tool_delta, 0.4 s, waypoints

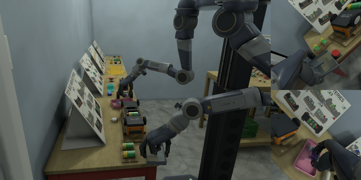R -51 462 1190, 0 100 0, -93 0 -36, 21, tips 15 29 124, 24 64 125, 6 65 125, -10 42 56, -22 42 51. L 91 484 619, 0 100 0, 100 0 -4, 68, tips 16 -6 124, 23 -89 125, 6 -89 126, -10 -43 56, -22 -42 51. Base. Camera 530, 1 34 94, 100 -2 0

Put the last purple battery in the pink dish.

R500500520500500500485t502517495i499491497m500492497r499500501l501499501 L500500500500500500485t502452487i499525497m500525495r500501500l500500500 B500500500
